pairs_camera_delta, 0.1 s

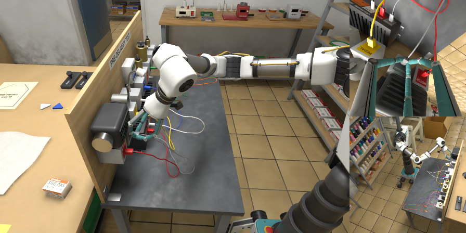R -135 66 750, -50 60 62, -7 69 -72, 8, tips 0 -20 198, 5 4 196, -3 4 197. Base. Camera 740, 1 -77 -64

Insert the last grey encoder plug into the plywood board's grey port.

position x=-7 y=-1 z=+1 rotation rx=+0.1 ry=-0.5 rz=+0.3 grip=+24 thumb thumb_x=+0 thumb_y=+31 thumb_z=-12 index index_x=-27 index_y=-17 index_z=-15 middle middle_x=+28 middle_y=-18 middle_z=-17 | base forward=+0 left=+0 turn_left=+0.0
